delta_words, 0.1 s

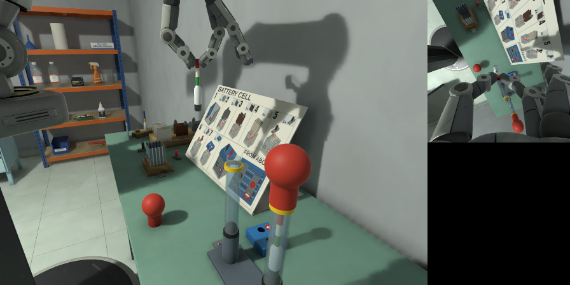R -34 20 536, 8 98 18, 100 -8 2, 3, tips 0 -15 176, 30 95 176, 0 11 178, -30 99 175. Base. Camera 400, 0 37 93, 100 -1 0

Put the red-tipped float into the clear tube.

R right 20 down 5 near 49 tipnear 1 ccw 1 close 3t500507497i500501500m500489496r500500500 B500500500
